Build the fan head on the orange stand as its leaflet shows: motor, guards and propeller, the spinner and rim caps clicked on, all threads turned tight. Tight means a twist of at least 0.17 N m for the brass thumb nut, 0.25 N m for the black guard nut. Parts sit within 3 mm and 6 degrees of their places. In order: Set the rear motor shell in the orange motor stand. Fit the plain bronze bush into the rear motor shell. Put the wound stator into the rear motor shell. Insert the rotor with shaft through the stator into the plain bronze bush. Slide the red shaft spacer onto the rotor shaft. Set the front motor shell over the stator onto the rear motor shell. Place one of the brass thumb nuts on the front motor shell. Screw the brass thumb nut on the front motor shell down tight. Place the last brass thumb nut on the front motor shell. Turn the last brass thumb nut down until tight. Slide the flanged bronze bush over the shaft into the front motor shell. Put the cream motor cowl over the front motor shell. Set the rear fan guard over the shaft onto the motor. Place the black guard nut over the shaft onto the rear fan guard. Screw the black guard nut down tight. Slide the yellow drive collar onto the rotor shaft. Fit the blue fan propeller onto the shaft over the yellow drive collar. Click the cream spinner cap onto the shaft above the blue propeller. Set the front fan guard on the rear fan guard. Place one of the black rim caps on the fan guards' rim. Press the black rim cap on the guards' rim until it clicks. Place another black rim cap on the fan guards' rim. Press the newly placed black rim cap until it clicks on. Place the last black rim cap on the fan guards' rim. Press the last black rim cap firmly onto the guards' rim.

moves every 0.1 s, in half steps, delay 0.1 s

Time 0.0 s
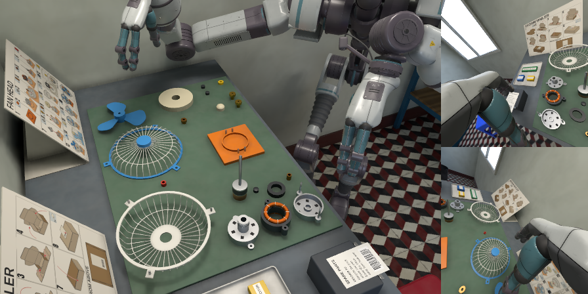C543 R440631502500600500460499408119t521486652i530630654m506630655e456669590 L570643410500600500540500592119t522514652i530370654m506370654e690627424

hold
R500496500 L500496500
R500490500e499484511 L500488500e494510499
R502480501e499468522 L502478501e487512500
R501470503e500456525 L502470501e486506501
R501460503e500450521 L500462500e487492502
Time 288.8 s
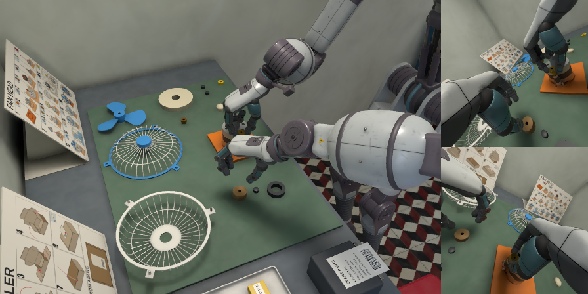C543 R510681471501600499400501497005t519538652i525575654m509554588e575678570 L508683428481598508589521459044t521474653i534410654m509410654e622588347

R500498500502482501500t502499500i499501500
R500500500502458501500t502499500
R500500500500434500500t501499500i500501500
R500500500498418499500t501498500i500501500
R500500500498414499500t500499500i500502500m500500503
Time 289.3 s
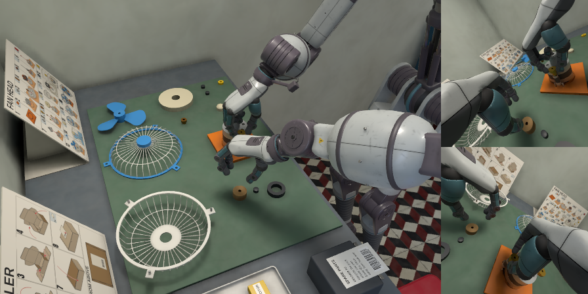C543 R510681471500600501406500465010t522536653i524578654m509555590e571675577 L508683428481598508589521459044t521474653i534410654m509410654e622588347

R499498502496432498500t500505499i500496499m500500502
R499498502496462498500t501516496i502486496m500500498
R500500500496492498500t501525493i503478492m500499496e492490514
R498500499498516499500t500525492i504478492m500500496
R498500499498542499500t500523493m500500496
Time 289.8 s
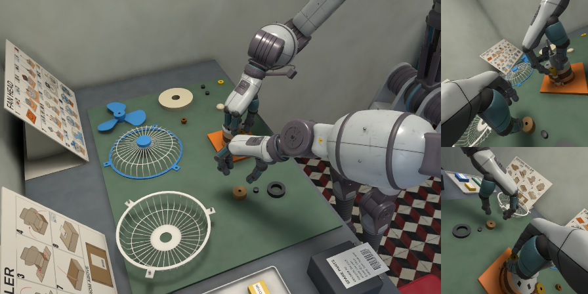C543 R510681471500600500425500434006t524538652i524575654m509554589e564668590 L508683428481598508589521459044t521474653i534410654m509410654e622588347

R500500500500566500500m500500496
R500500500500582500500t502523492m500500496
R500500500502586501500t503522493i502481493m500500497
R500498500504568502500t502511497i501490497m500500499
R500498500504538502500t501500500i501500500m500500502e508510452
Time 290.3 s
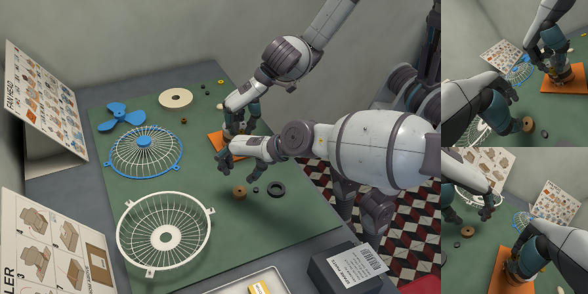C543 R510681471501600498401501489005t521538653i525575654m509554584e574677574 L508683428481598508589521459044t521474653i534410654m509410654e622588347

R499500502502506501500t501499500i501500500
R499500502502482501500t501499500i500501500
R500500500502458501500t501500500
R501500498500434500500t500499500i499501500
R500500500498420499500t500498500i500502500
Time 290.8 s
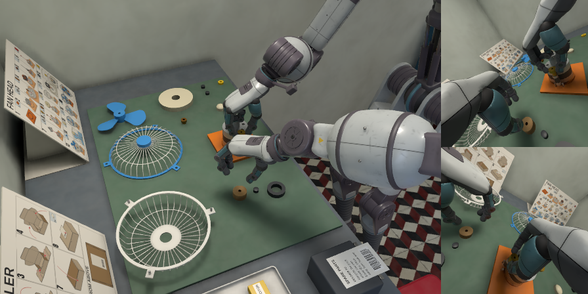C543 R510681471500600500402500479009t522536653i525577654m509554586e573677573 L508683428481598508589521459044t521474653i534410654m509410654e622588347

R499500502498414499500t499499500i498503500m500500504
R499498502498432499500t499504500m500500507e456454574
R499498502496462498500i498502500
R498500499496492498500t499505500i499502500
R498500499496516498500t498503500
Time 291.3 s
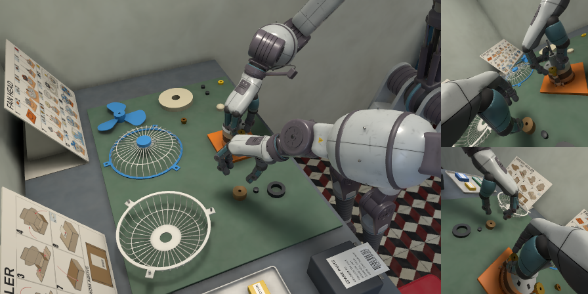C543 R510681471500600500427500432011t523536654i523580654m509554592e563667591 L508682429481598508589521459044t521474653i534410654m509410654e622588347

R498500499498542499500t499511497i501491498m500500499
R500500500500566500500t501520494i503482495m500499496
R501500498502582501500t502526491i504477492
R501498498502586501500m500500496
R499498497502566501500i503480493m500500496e524524420
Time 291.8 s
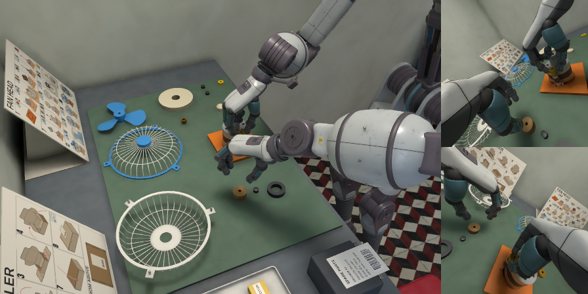C543 R510681471501600499403501475005t520539653i524575653m509554589e571675579 L508682429481598508589521459044t521474653i534410654m509410654e622588347

R499498497504534502500t505524492m500500496
R500498500t507524492m500500496
Ri503481493m500500496
Rt507523492i503482493
R498498499500502500500t502511497i501491497m500500499
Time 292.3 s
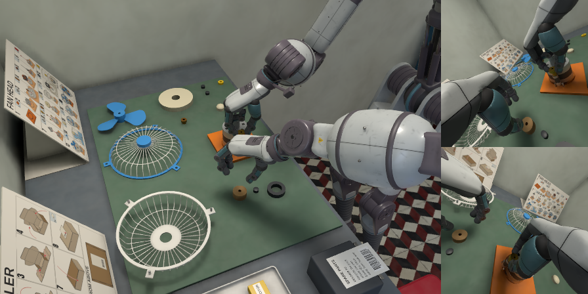C543 R510681471500600500400500497005t520539653i524575653m509554583e575678569 L508682429481598508589521459044t521474653i534410654m509410654e622588347

R500500500500504500500t499500500i500499500m500500502
R500500500500496500500t499500500i500501500
R500500500500480500500t499500500m500500502
R500500500500458500500t500500499i500501500
R500502500498434499500t500499500
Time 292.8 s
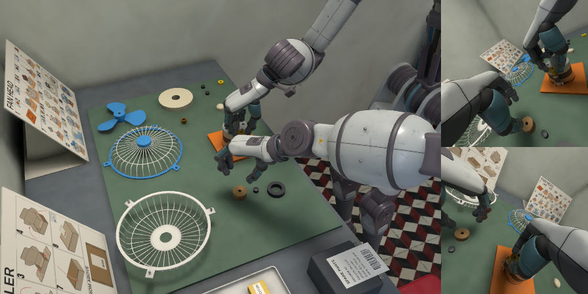C543 R510681471500600500401500489008t518537653i524577654m509554584e574677570 L508683428481598508589521459044t521474653i534410654m509410654e622588347

R499502502498420499500t500498500i500502500
R499500502498414499500t502499501i499504501m500500504
R498498499496432498500t503510498i500494499m500500507
R498498499496462498500t504520495i502484496m500500502
R500500500496494498500t502528491i504476492m500500497e492492514
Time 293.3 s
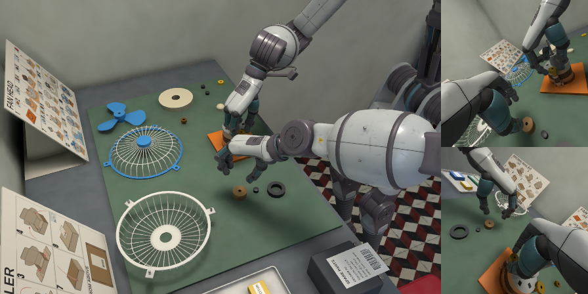C543 R510681471500600501425500434008t523537653i524577654m509554590e565668589 L508682429481598508589521459044t521474653i534410654m509410654e622588347

R498500499498516499500m500500496e506508492
R498500499500542500500t501525491m500500496
R497500501500566500500m500500496
R498500499500582500500
R498498499502586501500t501524492m500500497
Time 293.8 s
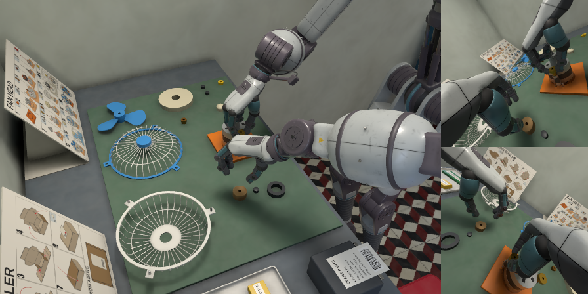C543 R510681471501600499408500460005t523539653i524575654m509554583e568672584 L508682428481598508589521459044t521474653i534410654m509410654e622588347

R500498500504568502500t501511497i502491497m500500499e525526416
R500500500504538502500t501500500i500499500m500500502
R499500502502506501500t501499500i500501500
R499500502502482501500
R499500502502458501500t501500500i500501500
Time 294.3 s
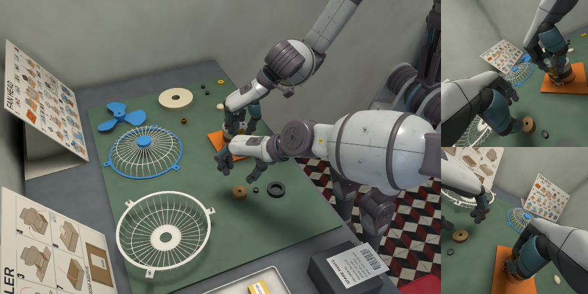C543 R510681471500600499400500495008t522537653i524577654m509554584e575678569 L508682428481598508589521459044t521474653i534410654m509410654e622588347

R501500498500434500500t500499500i500501500
R498500499498420499500t500498500i500502500e456458595
R500500500498414499500t499501500i499504501m500500503
R499498502496432498500t499505500m499500509
R499498502496462498500t499507498i500497499m499500507
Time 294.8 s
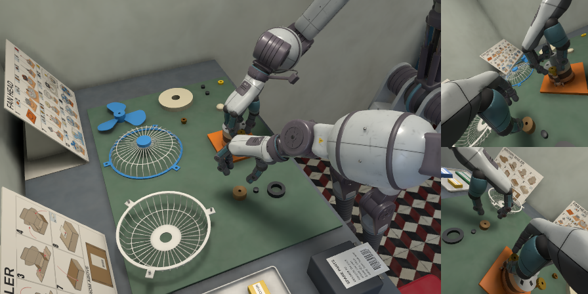C543 R510681471499600501421500439011t523536653i523580655m509554586e566670586 L508683428481598508589521459044t521474653i534410654m509410654e622588347

R500498500496494498500t500516495i502486496m500501501
R498500499498516499500t500525491i503477492m500500496
R498500499498542499500t500525491i503480493
R498498499500566500500t501524492m500500496
R498500499500582500500m500500496
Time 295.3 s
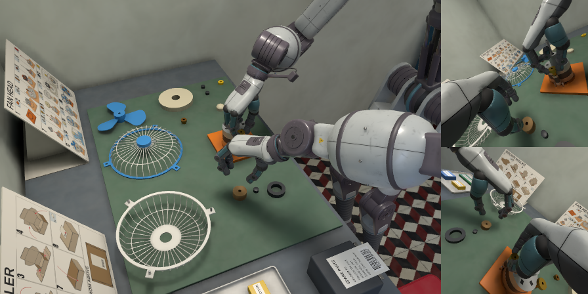C543 R510681471501600499415500448004t523540652i524575653m509554587e566670588 L508682428481598508589521459044t521474653i534410654m509410654e622588347

R498500499502586501500t502522493i503482494
R499498502504568502500t501511497i501492498m500499500e525526418
R499498502504538502500t501500500i500501500m500500503
R499500502502506501500
R499500502502482501500t501499500i500501500
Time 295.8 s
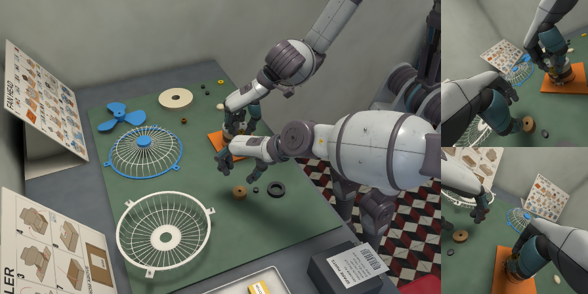C543 R510681471500600499400500498006t522538653i524577654m509554586e575678569 L508682428481598508589521459044t521474653i534410654m509410654e622588347

R499500502502458501500
R500500500500434500500t499499500i499501500
R499500502498420499500t499500499e455458596
R499500502498414499500t497500500i499504501m500500503
R499498502496432498500t498500500i500501501m500500506
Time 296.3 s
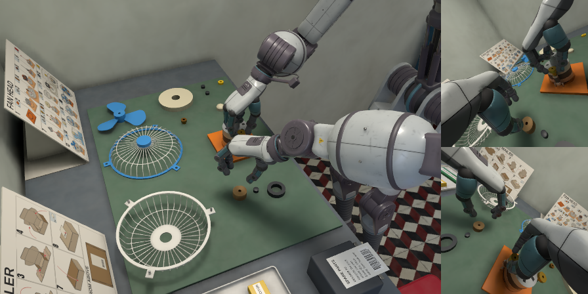C543 R510681471500600501413500451009t523536653i524578654m509554587e569673582 L508683428481598508589521459044t521474653i534410654m509410654e622588347

R498498499496462498500t499499500i500499501
R498498499496494498500i500497500
R500500500498516499500t498500500i501496500
R500500500498542499500t498506499i500496499
R500500500500566500500t500516496i502487496m500500497
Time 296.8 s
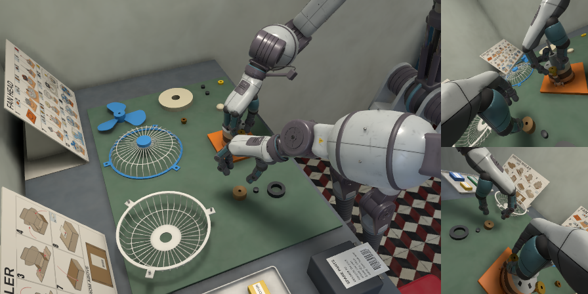C543 R509681471500600500421500439010t522535653i524577655m509554593e564668590 L508683428481598508589521459044t521474653i534410654m509410654e622588346

R503500499500580500500t502524492i504479492m500499496
R504498497502586501500t503524493m500500497e540538399
R502498496502568501500t502510497i501491497m500499500
R502498496504538502500t502498500i499501500m500501503
R501498498504504502500
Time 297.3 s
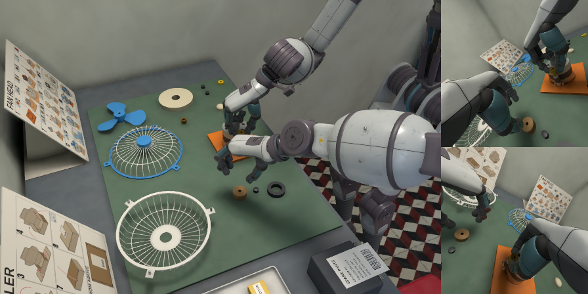C543 R510681471501600498400501497005t518538652i525575654m509553590e575677571 L508682428481598508589521459044t521474653i534410654m509410654e622588347

R501498498502482501500t503498501i499501500m500501502
R500500500500458500500t501498501i499501500
R500500500500434500500t500498500i499502500
R499500502500418500500
R500500500498414499500t500501500i499503500e447448594
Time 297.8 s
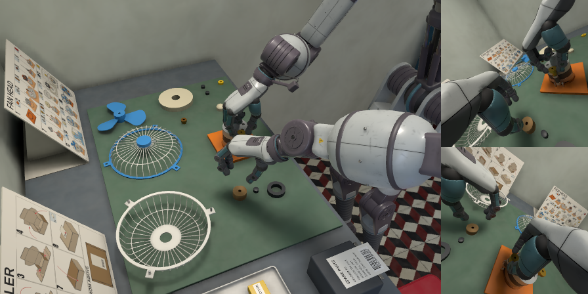C543 R510681471500600501406500465011t521535653i523578654m509554592e571675577 L508683428481598508589521459044t521474653i534410654m509410654e622588347

R500498500496434498500t500504501i500498501
R499498502496462498500
R498498499496492498500t499506500i500496500
R498500499498516499500t499507498i501496499
R498500499498544499500t500514496i502489497m500500497
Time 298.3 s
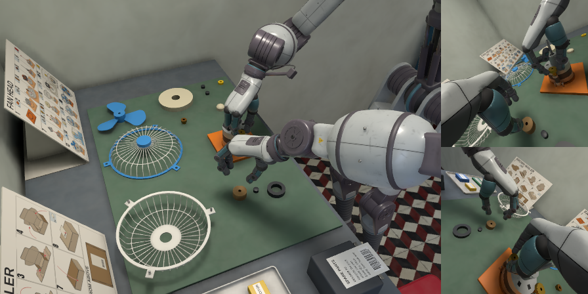C543 R510681471500600500425500434009t523536654i523577655m509554592e563667591 L508682428481598508589521459044t521474653i534410654m509410654e622588347

R497500501500566500500t501520494i503484495m500499496
R500500500500582500500t502520494i503483494
R500500500502586501500t502521494m500500496
R500498500504566502500t502520494m500500496e524526417
R500498500504534502500i501485495m500500496
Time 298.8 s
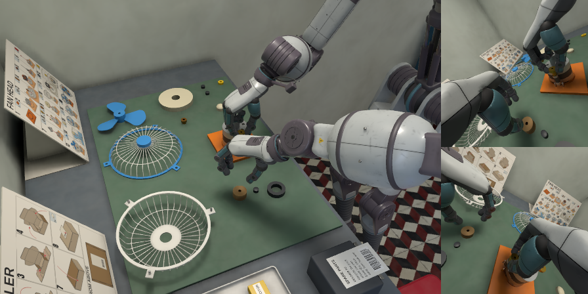C543 R510681471501600498401501489005t521538653i525574654m509554587e573677574 L508683428481598508589521459044t521474653i534410654m509410654e622588347

Rt504518495m500500496
Rt504515496i501488496m500500496
Rt503513497i501491497
R500498500502502501500t501506499i501495499m500500499
R500498500500504500500t499500500i500499500m500500502
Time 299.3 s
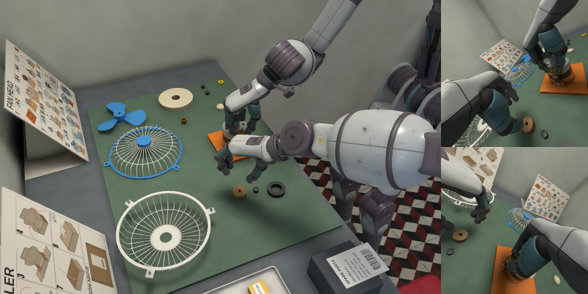C543 R510681471500600499400500497006t522538654i524575655m509554582e575678569 L508682428481598508589521459044t521474653i534410654m509410654e622588347

R498498499500496500500t499500500i500500499
R500500500500482500500t499500500i500500499m500500502
R500500500500458500500t500500499i500501500
R500500500500434500500t500499499
R497500501498420499500t499495499i499505500m500500501e455456596
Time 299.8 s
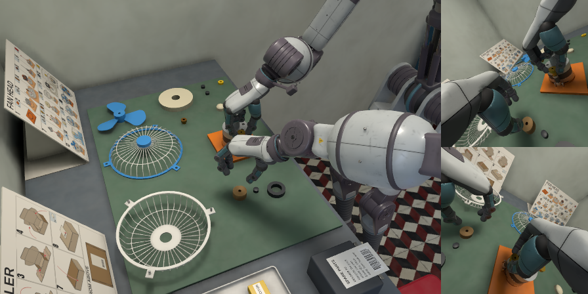C543 R510681471500600500402500479009t521536654i524577655m509554584e573677573 L508683428481598508589521459044t521474653i534410654m509410654e622588347

R499500502498414499500t500499500i499502500m500500506
R499500502496432498500t500505500i500497500m500500509
R500500500497462496500t501506500i501497500
R500500500496494498500t499507500i500496500
R498500499498516499500t499507498i501495499m500501500
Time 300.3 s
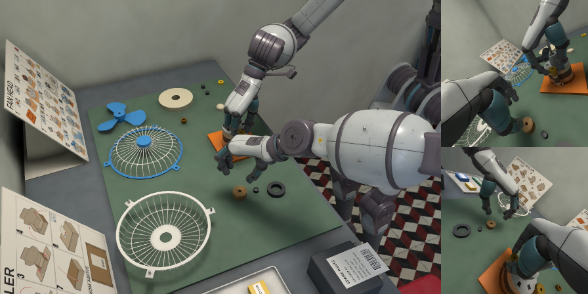C543 R510681471500600501427501432009t523536654i524577655m509554593e563667591 L508683429481598508589521459044t521474653i534410654m509410654e622588347

R498500499498542499500t500517495i502486496m500500497
R498500499500566500500t502524492i504478492m500499496
R500500500500582500500t502524492i503480492m500500496
R500498500502586501500i503481493m500500496
R500498500504568502500t501511497i501491497m500500499e525526418
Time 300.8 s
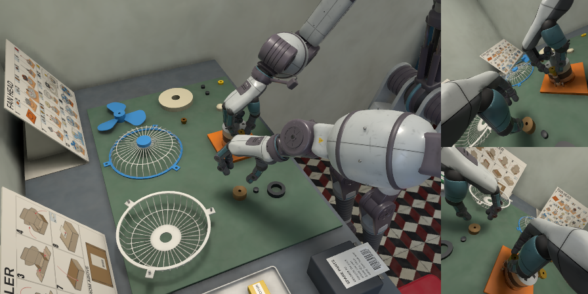C543 R509681471501600498403501475005t522538653i524574654m509554588e571674579 L508682428481598508589521459044t521474653i534410654m509410654e622588347

R500498500504538502500t500499500i501500500m500500502
R500498500504506502500i500501500
R502500501502482501500t501499500m500500502
R501500503502458501500t501499500i500501500
R500500500500434500500t500498500
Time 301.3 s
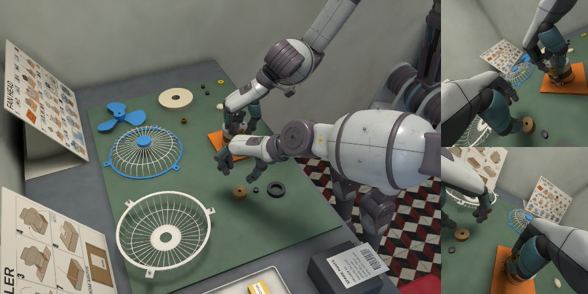C543 R510681471500600500401500490008t522536653i524576655m509554590e574677570 L508683428481598508589521459044t521474653i534410654m509410654e622588347

R498500499498420499500t500495500i499503500
R499500502498414499500t499499500i499502500m499501503e449448595
R499498502496432498500t499501500i499498500
R499500502496462498500t500512498i501491498m500500501
R501500498496492498500t499503500i500500501m500500501
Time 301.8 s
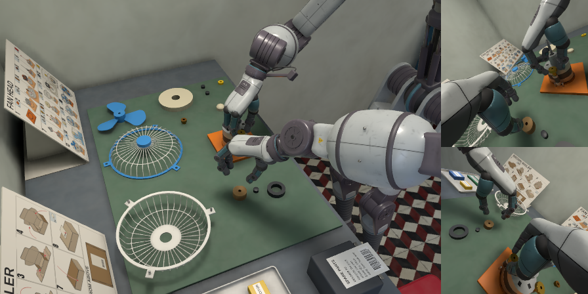C543 R509681471500600501425500434012t522533654i524577655m508554592e563668590 L508683429481598508589521459044t521474653i534410654m509410654e622588347

R500500500498516499500t499506500i500502501
R500500500498542499500t498506499i500496499
R500500500500566500500t500515495i502485495m500500497
R501500498500582500500t502524492i504477492m500499496
R501498498502586501500t502522493i503480493e538540398
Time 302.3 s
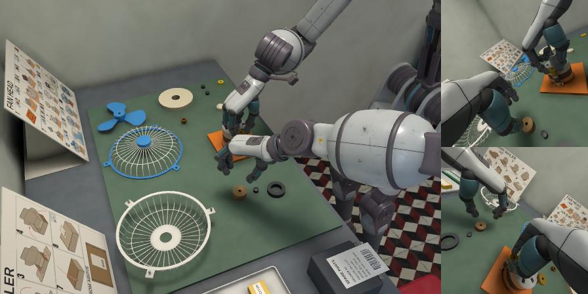C543 R509681471501600499408500460006t521538653i524575654m508554591e568672584 L508683429481598508589521459044t521474653i534410654m509410654e622588347

R501498498502566501500t504523492i504479492m500500496
R501498498504534502500m500500496
Rt506522493i504481493m500500496
Ri502481493m500500496
Rt506520494i502482493
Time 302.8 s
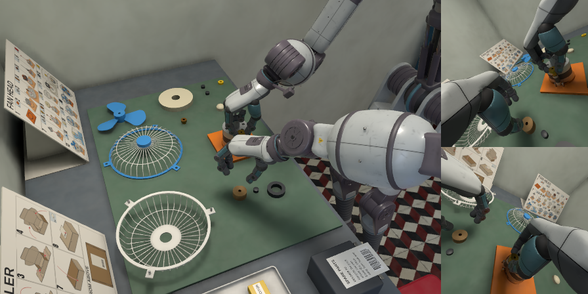C543 R510681471500600499400500497005t520539653i526574654m508554585e574678569 L508682428481598508589521459044t521474653i534410654m509410654e622588347

R499498497500502500500t502510497i500491497m500500499
R500498500500504500500t499500500i501500500m500500502
R500498500500496500500i500501500
R500498500500480500500t500499500
R500500500501458498500i500501500
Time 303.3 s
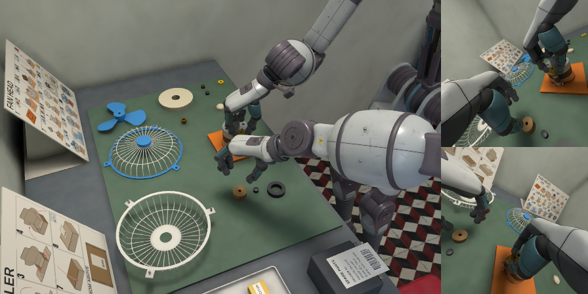C543 R510681471500600500400500495008t519537653i525576655m508554585e574678569 L508682428481598508589521459044t521474653i534410654m509410654e622588347

R500500500499434497500t500499500e467470580
R499500502498420499500t500496500i500503500
R499500502498416499500t501499500i499503500m500500504
R500500500496434498500t502501500i498500500m500500508
R500500500496462498500t503512498i500490498m500500505
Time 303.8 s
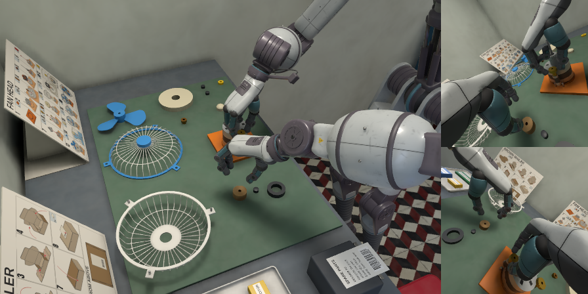C543 R510681471500600501420501440012t520534653i525580655m508554588e565670586 L508683429481598508589521459044t521474653i534410654m509410654e622588347

R500500500496492498500t502522494i502480494m500501498
R497500501498516499500t502527491i504477491m500500496
R497500501498542499500t501524492m500500496
R497500501500566500500t501522493i503481493m500500496
R499500502500582500500t502524492i503480492m500500496e540542412
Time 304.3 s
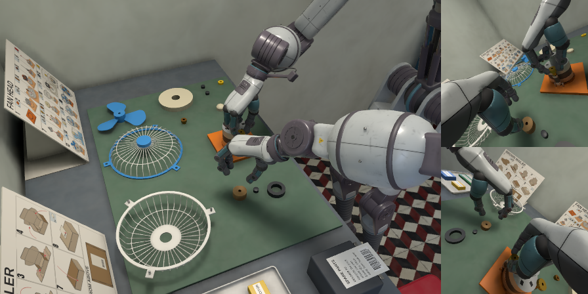C543 R510681471501600499415500447005t522538653i525573654m508554587e566670588 L508682428481598508589521459044t521474653i534410654m509410654e622588347

R499500502502586501500i502481493
R499500502504568502500t502511497i501490497m500499500
R500500500504538502500t500499500i499500500m500500502
R499500502504506502500i501500500
R501498503502480501500t500499500i500501500
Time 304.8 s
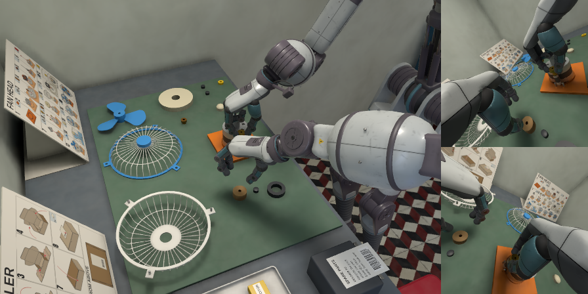C543 R510681471500600499400500499006t521537653i525575654m509554585e575678569 L508683428481598508589521459044t521474653i534410654m509410654e622588347

R501500503502456501500t500499500
R499500502500434500500t500499500i500501500e465468583
R497500501500418500500t499497500i500502500
R499500502498414499500t499499500i499503500m500500504
R500500500496432498500t500510498i500494498m500500505
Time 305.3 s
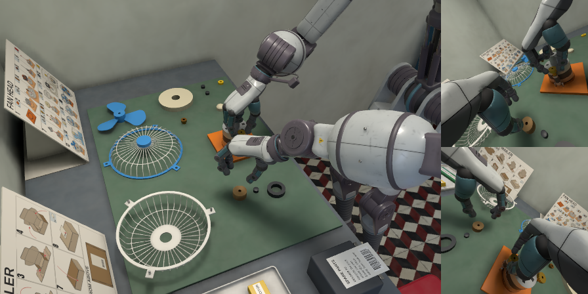C543 R509681471499600501413500451011t522534653i525577654m509554586e568672582 L508683428481598508589521459044t521474653i534410654m509410654e622588347

R500498500496460498500t502520495i502483495m500500501
R501498498496492498500t501527492i503477492m500500496
R500498500496516498500m500500496
R500500500498542499500m500500496
R497498501500566500500t500516495i502486495m500500496
